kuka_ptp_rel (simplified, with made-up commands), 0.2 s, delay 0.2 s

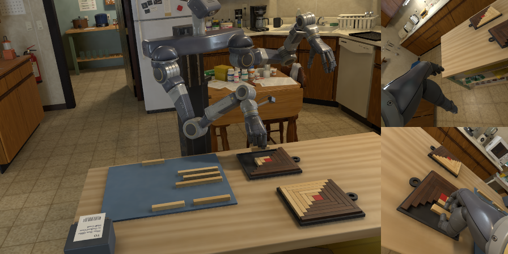R joints -20 39 -18 86 -16 -98 49, 540 4 47, 1 6 -100, 96 -29 -1, 4, tips 18 32 107, 18 59 108, 7 44 66, -10 41 59, -21 40 54. L joints 90 86 -46 101 88 -97 8, 393 432 284, 0 0 -100, -100 0 0, 96, tips 15 12 123, 21 -106 124, 4 -106 125, -13 -107 122, -28 -104 102. Torso joints 550. Base. Camera 1614 -761 696, -85 36 -38, 42 90 -8

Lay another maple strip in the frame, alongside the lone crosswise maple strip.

R: PTP_REL {A1 0.97, A2 -1.16, A3 0.40, A4 -1.39, A5 0.27, A6 3.85, A7 0.18}
R: GRIP(0.0)
L: PTP_REL {A1 0.07, A2 -0.04, A3 0.03, A4 0.02, A5 0.03, A6 -0.01, A7 -0.05}
